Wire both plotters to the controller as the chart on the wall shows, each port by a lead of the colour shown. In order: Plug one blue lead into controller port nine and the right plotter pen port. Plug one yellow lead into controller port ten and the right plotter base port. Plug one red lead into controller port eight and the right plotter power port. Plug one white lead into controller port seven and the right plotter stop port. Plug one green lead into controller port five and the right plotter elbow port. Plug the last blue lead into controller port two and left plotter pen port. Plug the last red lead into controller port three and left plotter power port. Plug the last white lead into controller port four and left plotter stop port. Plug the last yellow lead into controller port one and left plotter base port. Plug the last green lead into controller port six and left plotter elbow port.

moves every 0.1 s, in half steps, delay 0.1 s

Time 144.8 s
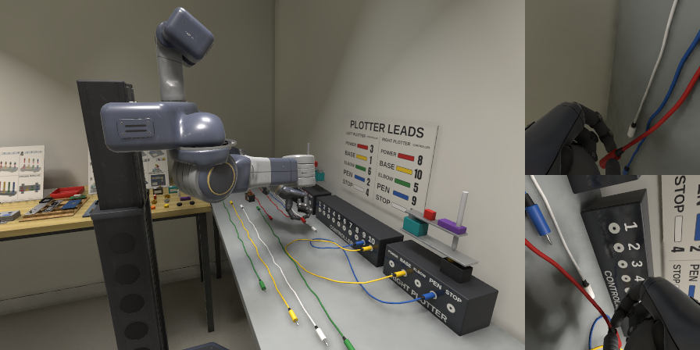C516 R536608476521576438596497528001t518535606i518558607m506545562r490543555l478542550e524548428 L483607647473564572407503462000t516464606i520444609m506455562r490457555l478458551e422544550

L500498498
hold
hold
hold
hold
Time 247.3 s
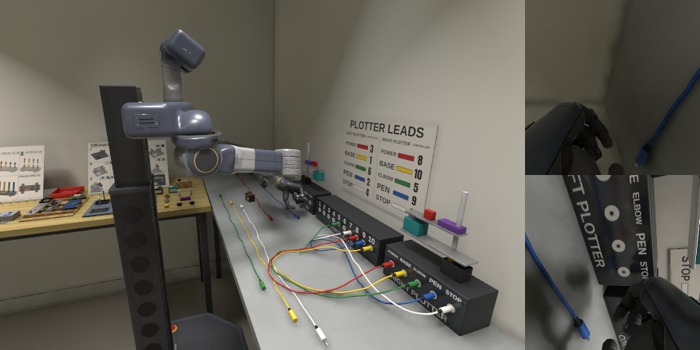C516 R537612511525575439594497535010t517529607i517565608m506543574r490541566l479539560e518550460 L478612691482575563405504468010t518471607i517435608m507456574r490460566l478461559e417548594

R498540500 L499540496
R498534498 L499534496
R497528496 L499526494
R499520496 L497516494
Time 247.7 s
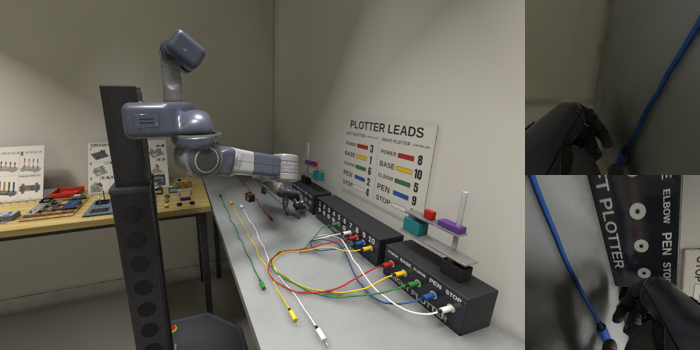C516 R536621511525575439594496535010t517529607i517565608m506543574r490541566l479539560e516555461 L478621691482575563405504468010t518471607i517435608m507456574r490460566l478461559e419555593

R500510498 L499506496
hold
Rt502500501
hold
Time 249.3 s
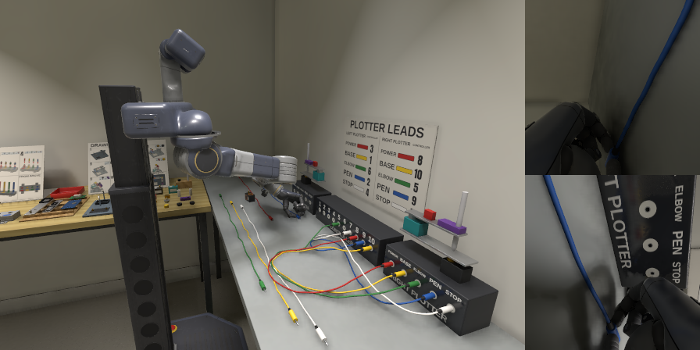C516 R537623511526575439594496534001t517535605i518558607m506544573r490541565l479539559e516557461 L478623691482575563405504468001t517466606i518443608m507456571r490460563l479461557e420557593

R495504497t503518489m500500497r500500497 L499502496m500500497l501500498
R495496497t503519489i504481488m500500497r500500497l501501498 L499494496i504519487m500500497r500500497l500500498
R496488499m500500497l501500498e502488502 L499484496t503480488m500500497l500500498
R496474501t503517490i504483489m500500497r500500497l500500498e503480504 L499470494507498503500t503482489i504518488m500500497r500499497l500500498e492460510
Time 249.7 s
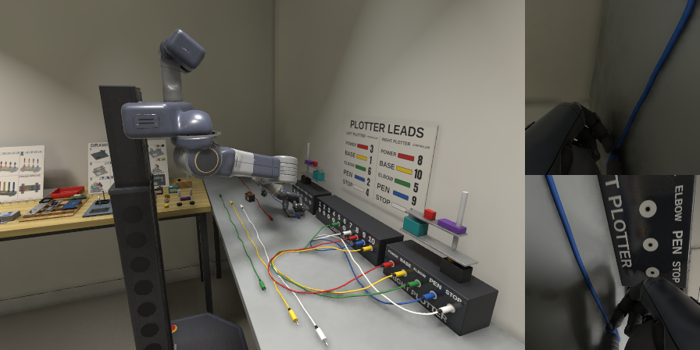C516 R536622511525575439594496535000t517535606i519558608m506544569r490541561l479540556e516557461 L478622691482575563405504468001t517465606i519443608m507456568r490460560l479461554e420557593

R492464502t502513492i503487492m500500497l500500498 L500460490511498506500t502486492i503514491m500500497l500499498e492440510
R492460502t501509495i502491495m500500497r500501497l500500498 L499458486513500504500t501490495i502510494m500500497r500499497l500499498
R491460506m500500497l500501498 L503460483513500504500t501491495m500500497
R491460508m500500497r499501498l500501498 L503462483511500504500i502509494m500499498r500499499l500499499
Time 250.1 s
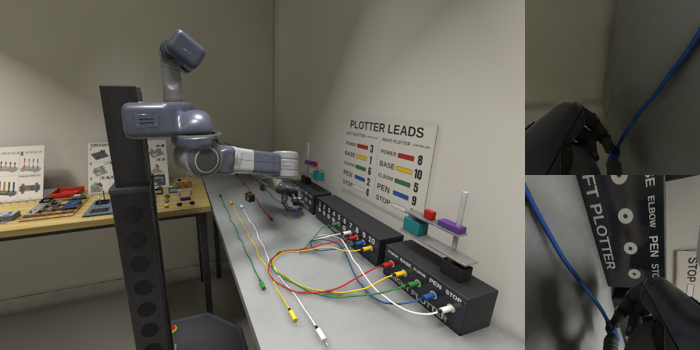C516 R535615512526575439594496535001t518535606i518557608m506544566r491541558l479540553e517552461 L478614690479569569405503468001t518465607i519443608m507456564r490459557l479460552e417546595

R487464509m500501498r499501498 L503464483511498502500
R491474506 L502472487509498502500r499498499l500499499
Rm500501499r500501499l500501499
R498498498
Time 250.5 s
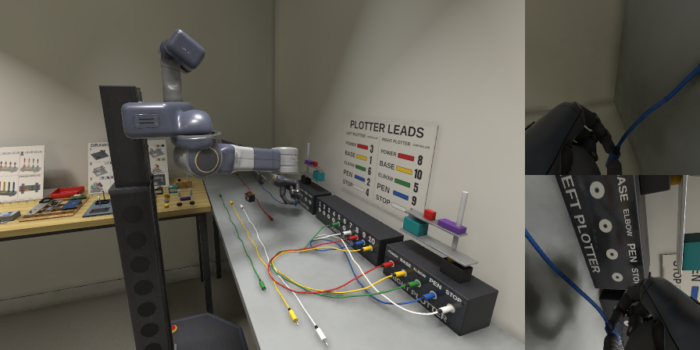C516 R533608514526575439594496535001t517535606i520557608m506545563r490542556l479541551e516549463 L479607688477564573405503467001t518466606i519443608m507455562r490458556l478459551e412546594

L499498496
L499498496
hold
hold
hold
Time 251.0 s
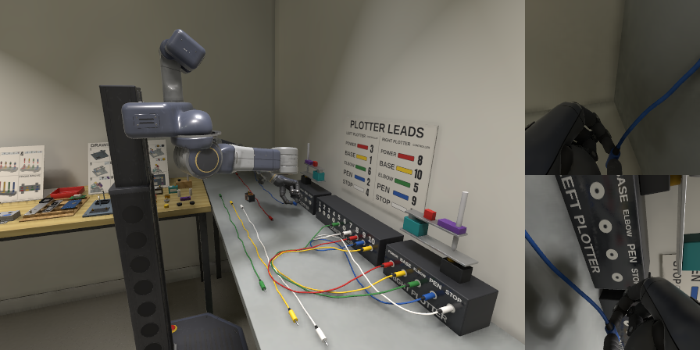C516 R533608514526575439594496535001t517535606i520557608m506545563r490542556l478541551e516549463 L479607688477564573406503467002t518466607i519443608m507455562r490457556l478458551e412546594

Le497522494
Le495540493
Le494544489
Le498546488
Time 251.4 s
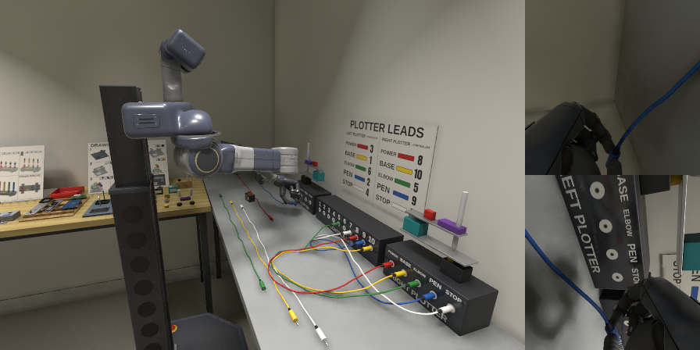C516 R533608514526575439594496535001t517535606i520557608m506545563r490542556l478541551e516549463 L479608688477564573406503467002t518466607i519443608m507455562r490457556l478458551e411550593

Le502546487
Le506548487
Le509546486
Le511544484
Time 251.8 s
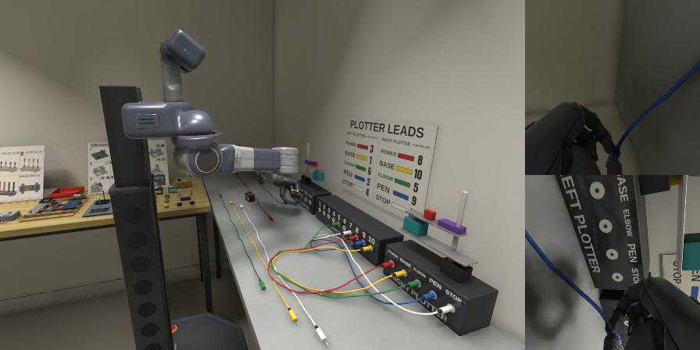C516 R533608514526575439594496535001t517535606i520557608m506545563r490542556l478541551e516549463 L479607688477564573406503467001t518466607i519443608m507455562r490457556l478458551e410560590

L500496498502500500500e515544485
Le519542484
Le523540483
L499498496e525538483
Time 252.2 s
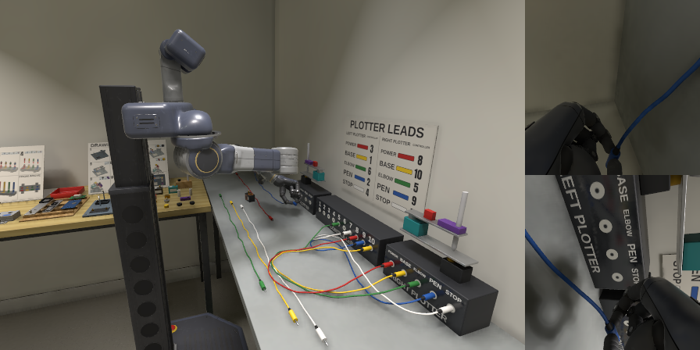C516 R533608514526575439594496535001t517535606i520557608m506545563r490542556l478541551e516549463 L479607688477564574405503468001t518466607i519443608m507455562r490457556l478458551e412570587

Le527536482
Le529532482
Le531530484
Le533526483
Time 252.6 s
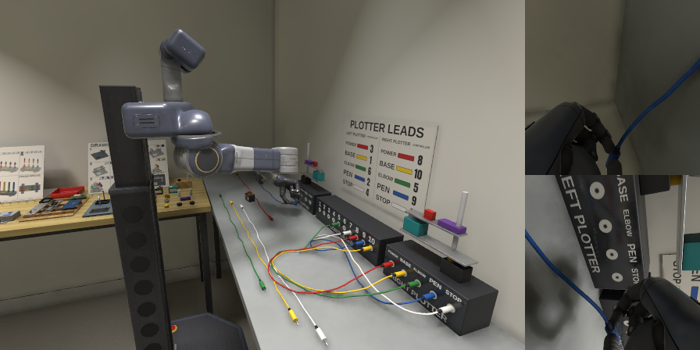C516 R533608514526575439594496535001t517535606i520557608m506545563r490542556l478541551e516549463 L479607688477564574405503468002t518466607i519443608m507455562r490457556l478458551e418578583

Le535524483
Le536520485
Le536518485
Le538516486
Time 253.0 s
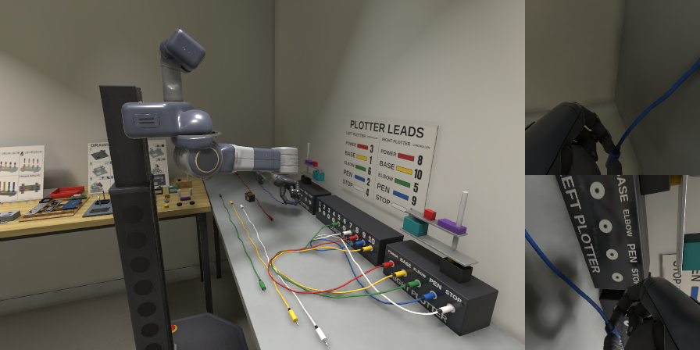C516 R533608514526575439594496535001t517535606i520557608m506545563r490542556l478541551e516549463 L479607688477564574405503468002t518466607i519443608m507455562r490457556l478458551e425584579

Le538512486
Le540510486
R499498496 L499496496e538508486
R506498476 L505498475e524518479
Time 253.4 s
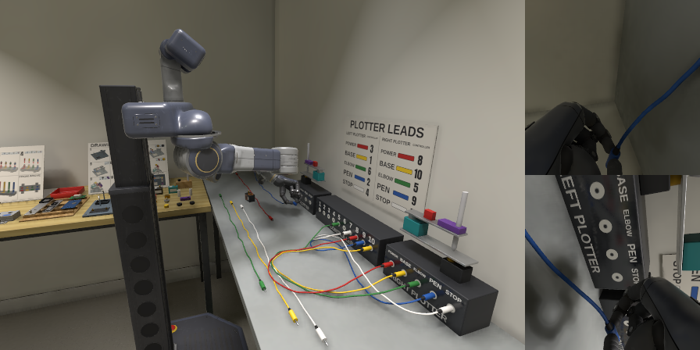C516 R533608514526575439594496535001t517535606i520557608m506545563r490542556l478541551e516549463 L479607688477564574405504468002t518466607i519443608m507455562r490457556l478458551e433587575

R513496451 L513494451e510530467
R518494425e537488440 L518492427
R521492410 L522490412t500489493i502510494
R526492403t502509495i501490494r500501500 L526492403t501486492i503512493
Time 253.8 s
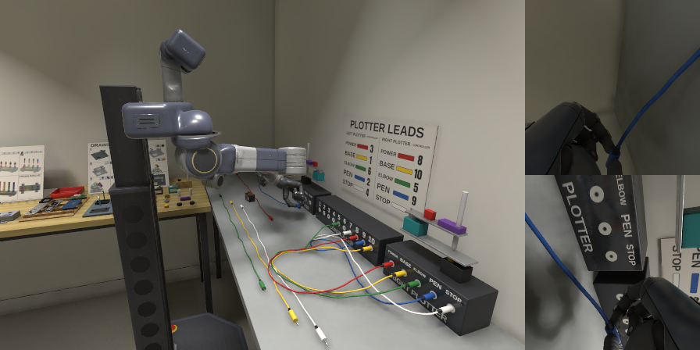C516 R537608502526575439594496535001t517535606i520557608m506545563r490542556l478541551e522548454 L483607676477564574405504468002t518466607i519443608m507455562r490457556l478458551e436594567

R525492399i501491495 L527494399t501484490i503514491
R525494397e526486403 L527494397t502482489i504516489
R527494399e518478407 L529494399t502481488i504518488
R529496399e511482400 L529496399t502480487i504519487
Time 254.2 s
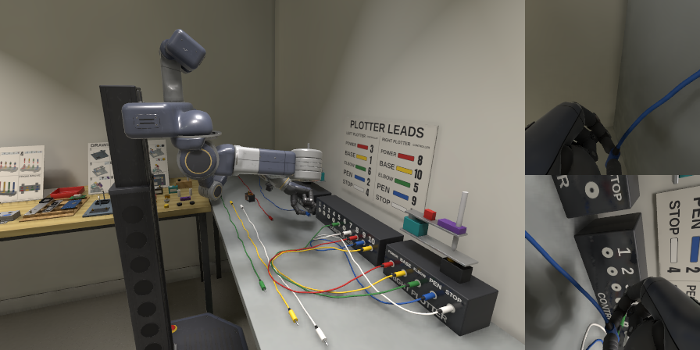C516 R543606480526575439594496535001t518535606i520557608m506545563r490543556l478541551e529546433 L489605654477563574405504468001t517465606i518443608m507455562r490457556l478458551e435603553

R529496399e503482400 L531498398
R529498399e495476401 L531496398
R529498399e487476401 L531498396
R529498399e478476398 L531500398
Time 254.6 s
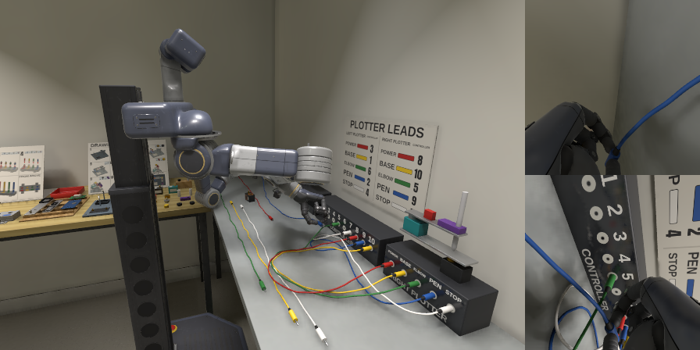C516 R550606457526575439594496535001t518535606i520557608m506545563r490543556l478541551e530541411 L495605631477563574405504468001t516465606i519443609m507455562r490457556l478458551e434608541

R529498399e470468400 L531500398
R529500399e463464403 L529498399
R527500401e456468409 L529498400
R527498401e449470414 L529500400
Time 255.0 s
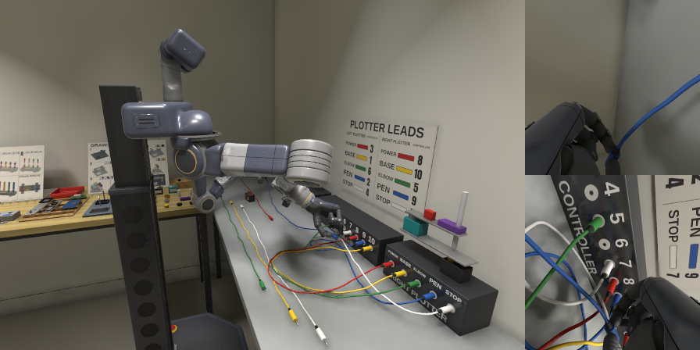C516 R557606435526575439594496535001t518535606i520557608m506545563r490543556l478541551e524534388 L503605609477563574405504468001t516465606i519443609m507455562r490457556l478458551e431610532

R529498400e444468423 L529500400
R529498400e439470428 L529500400
R529498400e439470439 L529500400
R527498401t502511494i501490493e438470445 L528500403
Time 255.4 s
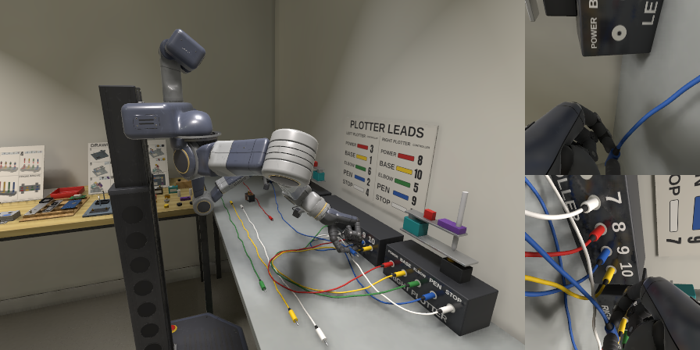C516 R564606412525575439594497535001t518535606i520557608m506545563r490543556l478541551e511527370 L510605586477563574405504468001t516465606i519443609m507455562r490457556l478458551e431611529

R528498405t501509495i500491494e445476458 L528498405
R524498416t501512494i501489493e450482465 L526500413
R521498429t501510495i501491495e463486477 L521500429
R505498475500496498500 L514498448496510503500
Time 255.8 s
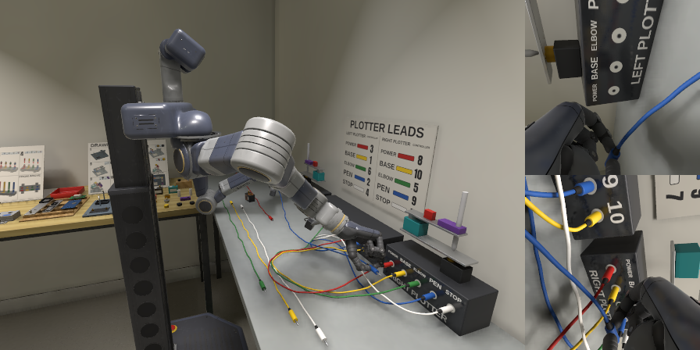C516 R570606392525575439594496535001t518535606i519557608m506545563r490543556l478541551e499522360 L516605566477563574405504468001t516465606i519443609m507455562r490457556l478458551e436610530

R489496527498488498500t501509495 L510498466495520507500t504482488i504519486
R479496561496480499500 L506500476496526509500t503486492i503515490
R476498574493474497500 L506500480495528507500t503490495i502511493m500499499r500499499l500499499
R475500578495470497500t500509495e521506512 L507498482495528507500t502491495i502509494l500499500
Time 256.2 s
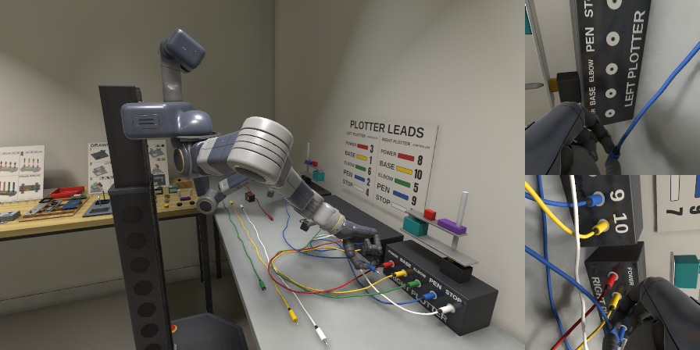C516 R568606398533573441589497545001t519535606i518557608m506545563r490543556l478541551e498521360 L519605558486564575402498483001t517465606i518443609m507455562r490457556l478458551e437610530

R475500578495468497500e523502516 L505498483495528507500
R474498576495466497500 L505498483497528507500m500500501
R476498574495466497500 L505498483497530507500
R477498570495466497500 L503498483497530505500
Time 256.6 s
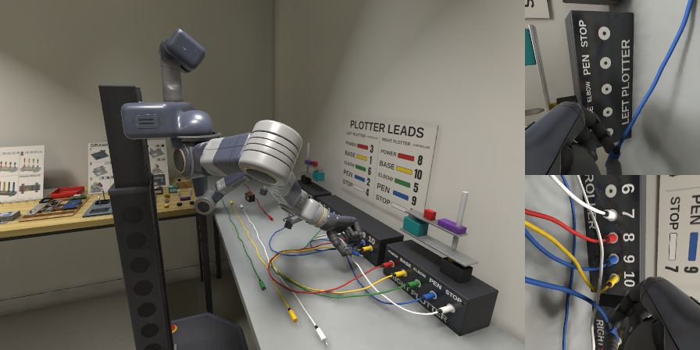C516 R564606414547571447577497564001t518535606i518557608m506545563r490543556l478541551e502523362 L521605554497566575400493502002t517465606i519443609m507454562r490456555l478457550e434610529

R477498568497464496500e515502513 L503498483497532505500
R478498565500464498500 L503498485496534503500
R478498565500466500500 L503500485494534503500
R478498565500466500500 L503498483494534503500r500500501l501501500
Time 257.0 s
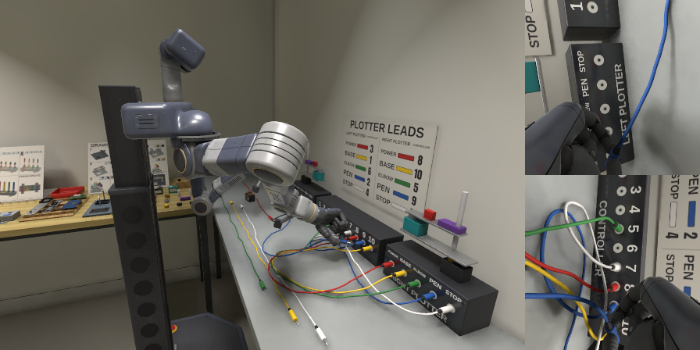C516 R560605431562568462554497584001t518535606i518557608m506545563r490543556l478541551e505524365 L523605550515568572405489530002t517466606i518443608m507454562r490456555l478457550e431611528

R480498563500464500500e513494514 L503498485496534501500i502510494m500501500
R480496565502464502500 L503498485494536501500t501488493i502512492
R480496565503466504500 L503498485494536501500t501491495i502509494
R482496554501472504500t500510494 L504498487494530499500t501490495i500509494
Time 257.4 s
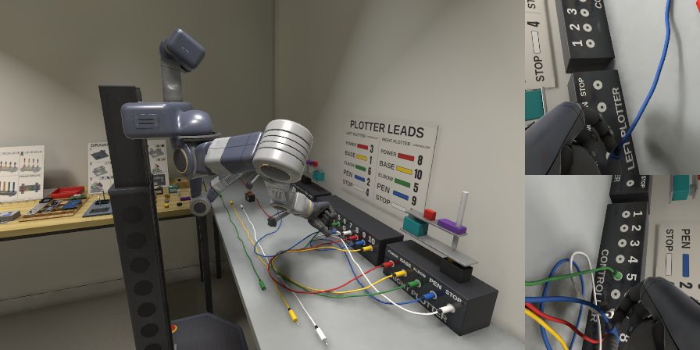C516 R555605446570569481530497595001t518535606i518557608m506545563r490543556l478541551e508523368 L525604545532571563417489555000t517465606i524444608m507455563r490457556l478458550e429611527

R487498539501478504500t500509495 L502500489494524499500i496509494
R488498535501482504500 L502500491496520499500t502492496i499509494
R488498533500482502500 L503500493496520501500
R488498535502482502500 L503500493496520501500t502491495i502509495
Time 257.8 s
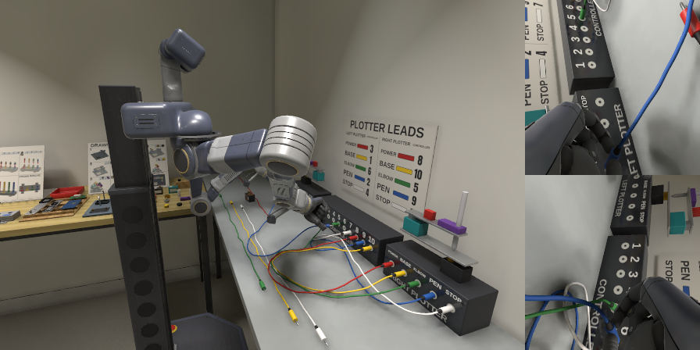C516 R553605456570571493513498599001t518535606i518557608m506545563r490543556l478541551e510522371 L527605543544573553429492570001t517466606i518443608m507455562r490457556l478458550e429611527

R489496537503482504500 L503500493496518499500
R488496535501482504500 L502500491494518499500
R488498535501484504500 L500500492494520501500
R487498539501484504500 L503500493496520501500
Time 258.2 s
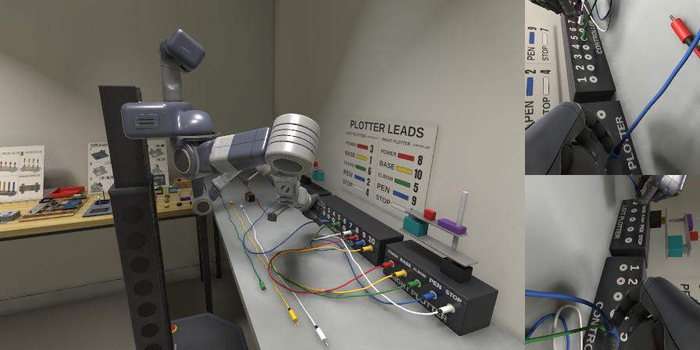C516 R551605464568573503499497600001t518535606i518557608m506545563r490543556l478541551e513521374 L528605540551574543440495580001t518466606i519443608m507455562r490457556l478458550e430611529

R488498541499482504500 L505500493494520499500
R488498541499482504500 L504500491494520499500
R488498541501484504500 L502502491494520501500
R492500540501484504500 L505502493494520501500
